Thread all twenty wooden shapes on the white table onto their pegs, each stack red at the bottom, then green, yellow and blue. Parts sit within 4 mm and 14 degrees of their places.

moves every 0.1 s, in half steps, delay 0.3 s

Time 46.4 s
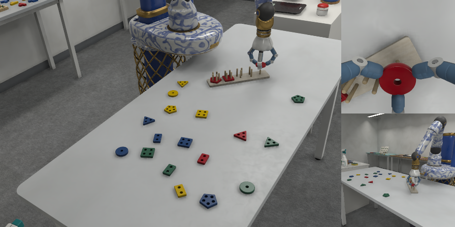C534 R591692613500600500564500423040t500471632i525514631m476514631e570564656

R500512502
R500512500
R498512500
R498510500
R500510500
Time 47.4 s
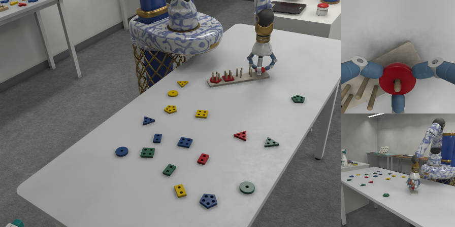C534 R591699613500600500564500423040t500471632i525514631m476514631e572568653

R500510500t500499500i501500500m499500500
R500506500t500498500i501501500m499501500
Rt500498500i501501500m499501500
Rt500498501i502501501m498501501
Rt500498501i502501502m498501501
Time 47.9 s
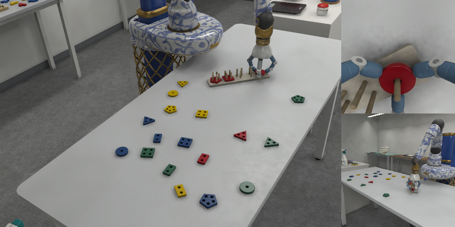C534 R591701613500600500564500423043t500469632i526514632m475514632e573570651

Rt500498501
R500496500t500499501i501501501m498501501
R500482500t500500501m498501501
R500466500t500499502i502502502m497502503
R500448500t500498503i503502503m497502504
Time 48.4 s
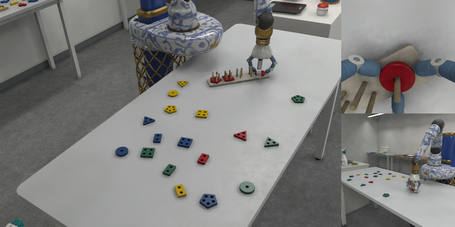C534 R591701613500600500564500423049t500467633i528516634m473516633e573570651

R501442496500502500500t500498503
R506458485500510500500
R514482470500520502500
R527496446500530502500e525532491
R537500425500536500500e531546478
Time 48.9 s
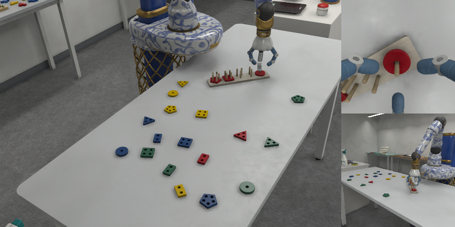C534 R591690612500600500563499422055t500464637i531518637m469518637e569563655

R543502412500538498500e532554466
R547502405500536498500
R546500403500536498500
R546500403498538498500
R548502403498538498500
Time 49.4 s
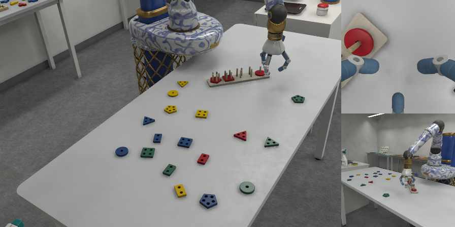C534 R600689595500600500538500407056t500464637i531518637m469518637e575572652

R548504403500538498500
R545516406500538498500
R540528416498536498500
R531534440498530498500
R519530461498524496500
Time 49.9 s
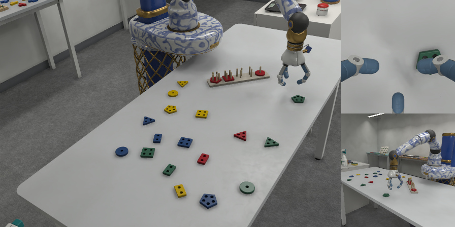C534 R613690570499600501504501400056t500464637i531518637m469518637e579590636

R510518481
R503506494500504498500
hold
hold
R501508504
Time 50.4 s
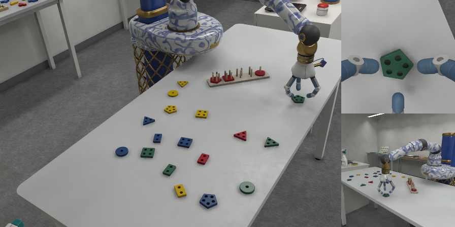C534 R618696558499600500484500401056t500464637i531518637m469518637e577608623

R499516506
R499522506
R499524504
R500522502
R500520500t500502498i497499497m503499497
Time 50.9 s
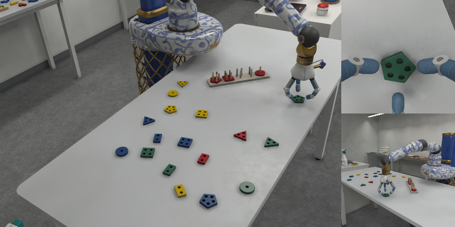C534 R618699559499600500484500401056t500464637i531518637m469518637e577608623

R500518500t500504497i499499500m501499500
R498516500t500505497i496497499m504497499
R498512500t500506497i492495498m508495498
Rt500508497i488493496m512493496
hold
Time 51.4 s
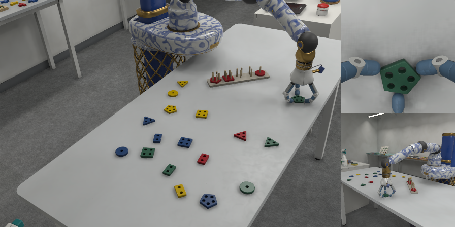C534 R618704559500600500484500401051t500467635i529517635m470517635e577612622

Rt500507496i490495495m510495495
Rm510495495
R500504502
R500486502t500506497e503494508
R499464504
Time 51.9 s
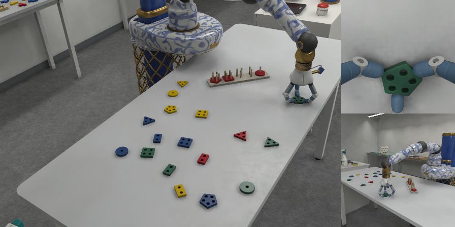C534 R618704559500600500484500401043t500471632i526514633m474515633e577612622

R487436510
R468424520500502500500
R442442536500504500500
R420470550500506500500
R407488558500510502500e497422553
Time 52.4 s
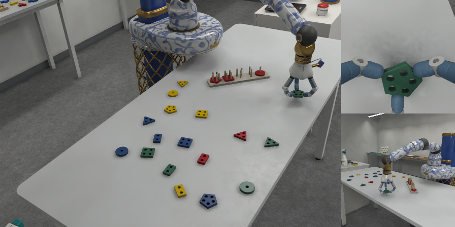C534 R616695560500600500484500401043t500471632i526514633m474515633e578606625

R401496561500512502500e492434547
R399498561500512502500e487440540
R399498561502512504500
R399498561502512504500
R401500561500512502500
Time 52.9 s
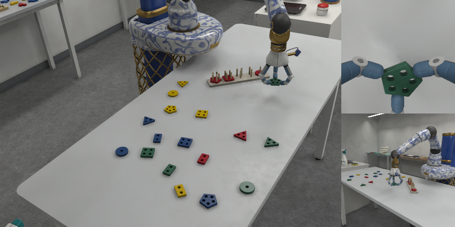C534 R594690573501600499476500403043t500471632i526514633m474515633e577584638

R399500559500512502500
R399500559502512502500e469456508
R399500561502512502500e468460504
R401498561500512502500
R404498556501510504500
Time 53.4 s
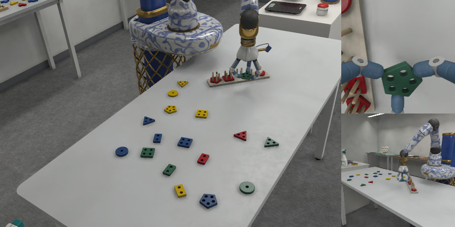C534 R568689589501600499465500406043t500471632i526514633m474515633e569568643

R412500551502508504500
R437500540502506502500
R459500525
R481504512
R492508503
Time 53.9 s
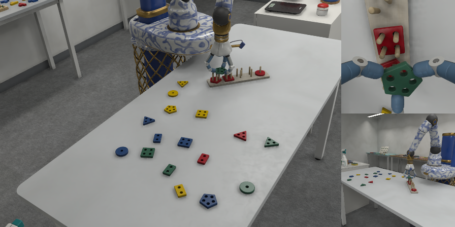C534 R543689603500600500457500410043t500471632i526514633m474515633e559557641

hold
hold
hold
R502502498
R501506496
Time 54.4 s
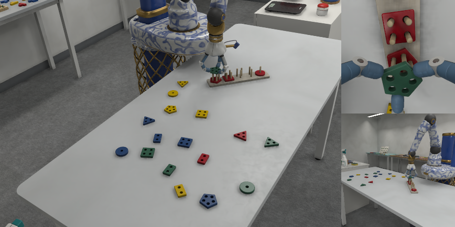C534 R539690605500600500456500410043t500471632i526514633m474515633e555556639

R501508496
R502510498
R500512500
R498512500
R500510500
R500510500
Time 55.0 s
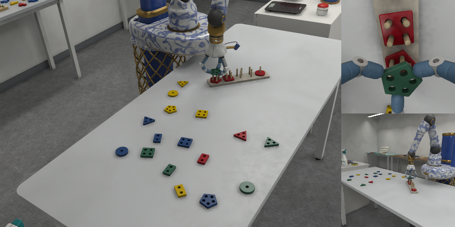C534 R540692604500600500456500410043t500471632i526514633m474515633e556557637

R500510500e509510495
R500512500
R500512500
R500510500
R498510500t500504499i491496496m509496497
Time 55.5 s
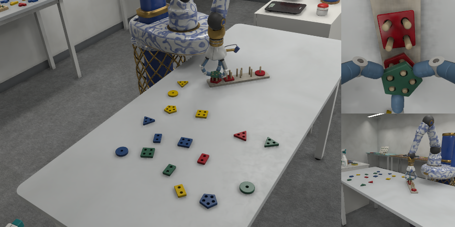C534 R540695604500600500456500410043t500471632i526514633m474515633e557560635

R500510500t500502500i496498499m504498499
R500510500t500499500i500500501m499500500
R500508500i501501500
Rt500498499i501501499m499501499
Rt500498500i502501500m499501500
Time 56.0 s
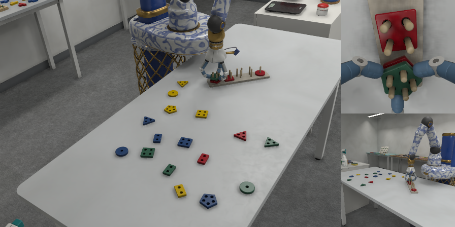C534 R540698604500600500456500410043t500471632i526514633m473515633e558562632

Rt500497502i504502503m497502503
Rt500497503i503502503
Rt500498503m499502502
R500486500
R500468500
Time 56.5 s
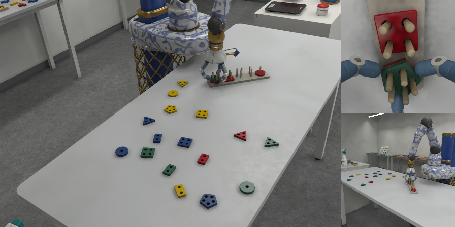C534 R540699604500600500456500410050t500468632i529516634m471516634e559563631

R500454498t500499501i500501501m500500501
R498450498
R484464486500504500500
R468484470500508500500
R447498448500512500500t500499501
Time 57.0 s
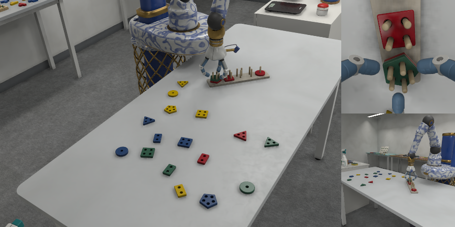C534 R540694604500600500456500410054t500466636i531517636m469518636e556558636

R429500434500516500500
R418500426500518502500e486530435
R416500422500520502500e484534434
R418502424500520500500e478536434
R418500422498520500500e470536435
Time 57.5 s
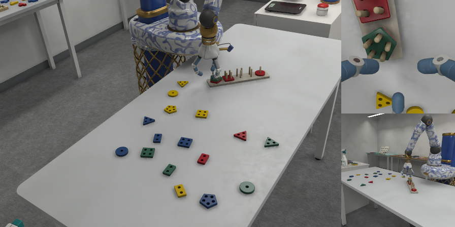C534 R529689594501600500449500414056t500464637i531518637m469518637e552558631

R416500422498518500500e468538436
R416500422498518500500
R420512425498518500500
R425524429498518500500
R438534443498514500500
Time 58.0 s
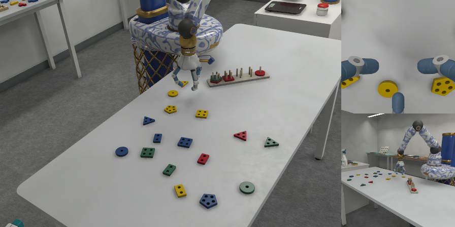C534 R507689573500600501435500424056t500464637i531518637m469518637e546567613

R459536463498508500500
R481524480498504500500
R495510493
hold
hold
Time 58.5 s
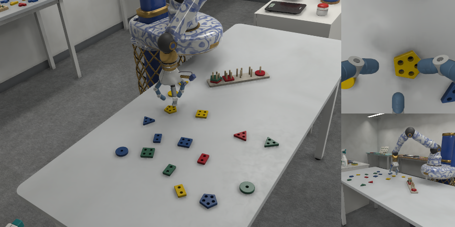C534 R489695557500600501425501434056t500464637i531518637m469518637e535580598

hold
hold
R498506496
R497516492
R497522492
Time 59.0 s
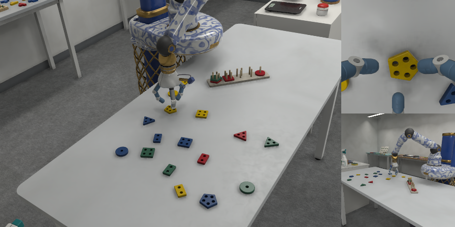C534 R489697556500600500425500434056t500464637i531518637m469518637e534581597

R497524494e501524490
R498522496
R498520498t500502498i498498497m502499497
R498518500t500504497i499499500m501499500
R500516502t500504499i495497499m504497499
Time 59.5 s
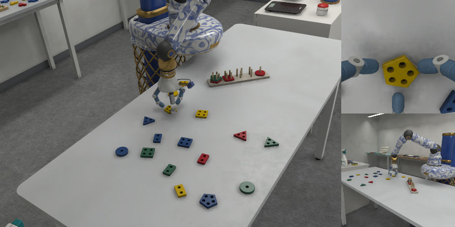C534 R488701554500600500425500434056t500464637i531518637m469518637e533585595

R502512502t500500499i498499498m501499498
R502510502t500505498i494497497m506497497
Rt500505499i499499499m501499499
Rt500502501i497498499m504498499
Rt500503500i492496497m508496497
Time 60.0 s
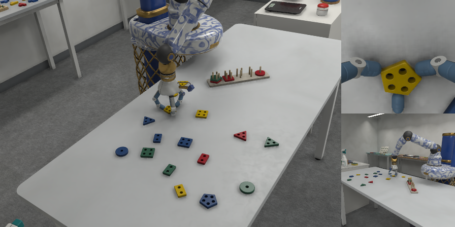C534 R488704554500600500425500434048t500468634i528516634m472516634e533587594

Rt500505499i489494496m511494496
hold
Ri491495497
R500504500i491496497m509496497
R500496500
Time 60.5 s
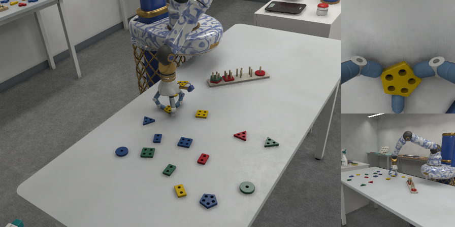C534 R488705554500600500425500434044t500470633i526514633m474514633e533588594

R500480500
R507454505500498500500
R516430514500496500500
R530430528500494500500
R550454548500490500500e540448549
R566478562502486502500
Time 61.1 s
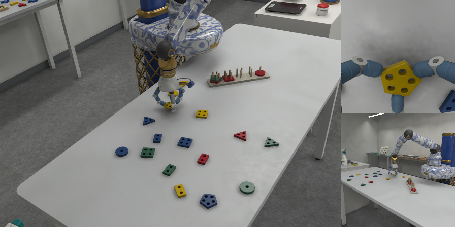C534 R489698555500600500425500434044t500470634i526514633m474514633e534584596

R575492569502484502500
R575498571502482500500
R576500573502482500500
R578500573502482500500e534466560
R578498575502484500500e532470562
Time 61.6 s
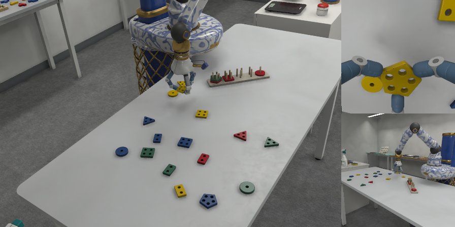C534 R504690570500600499433499426044t500470634i526514633m474514633e543570609

R576498573502484500500e528470561
R576500573500482500500e524472561
R573500569500482500500e522476560
R569500566502484500500e517480558
R557500553502488498500t500506497i490497496e514486547
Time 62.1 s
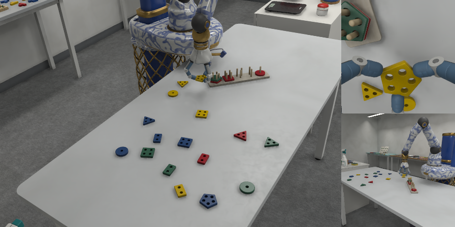C534 R524689589500600500446499416044t500470634i526514633m474515633e551561625

R539500535502492498500e508490531
R521500520
R507504507
R502506502
hold
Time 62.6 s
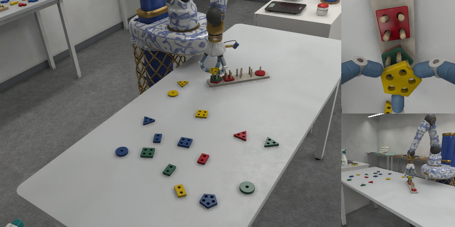C534 R539690603500600500456500410044t500470634i525515633m474515634e555556639

hold
Ri491495496m510496496
hold
R500502500
R500504500
R500508502
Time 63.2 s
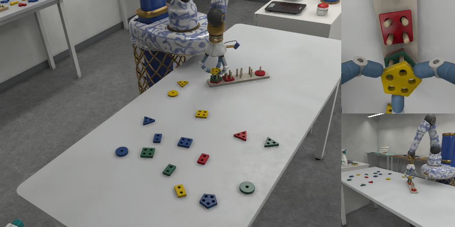C534 R540691604500600500456500410044t500470634i525515633m474515634e556556639

R500510502
R500512502
R500512500
R500510500
R500510500
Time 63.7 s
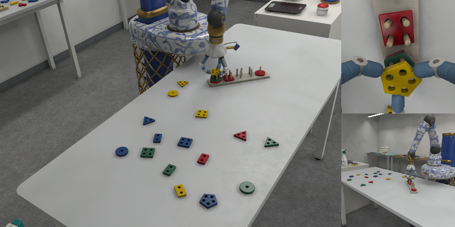C534 R540692604500600500456500410044t500470634i526515633m474515634e556557637

R500510500i493496498m508497497
R500512500t500502499i497499499m503499499
R500512500t500499500i500500499m499500500
R500508500i501500499m499500500
R500502500t500498500i501501500m498500500
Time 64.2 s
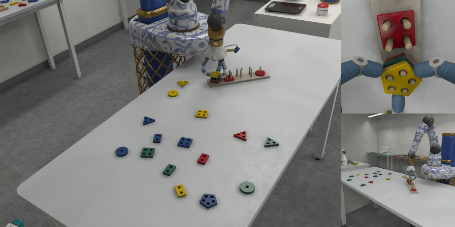C534 R540695604500600500456500410044t500470634i526515633m474515634e557559635

Rt500498500i502501500m498501500
Rt500496502i504502503m496502503
Rm497502503
Ri502501502m499501502
R500486500t500500501
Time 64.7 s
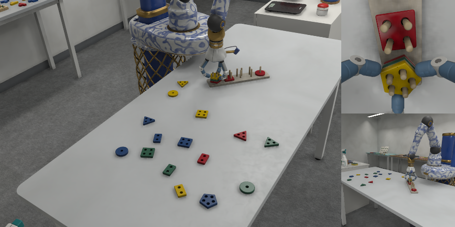C534 R540697604500600500456500410049t500467634i528516634m471516634e557560633

R500468500
R498462498500496500500t500499502i502501503m499501502
R493466495500492500500t500498502
R478478485500484500500
R458490473500472500500
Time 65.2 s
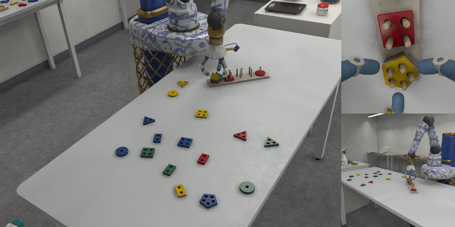C534 R540693604501600500456500410055t500465636i531518636m469518637e556558636

R436498458500464500500
R421500447500460500500e464510440
R417510446500460500500e463518432
R421522447500462502500e457524427
R438530459500466502500e459526435
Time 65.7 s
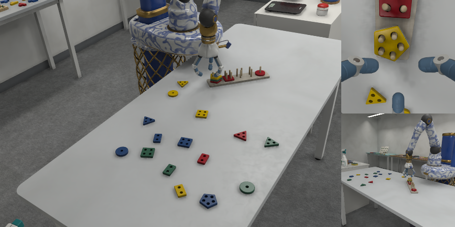C534 R529689597501600500477500403058t500464638i533519639m468519639e549555633

R458532473500472500500e467526450
R480524486500482500500
R491510495
hold
hold
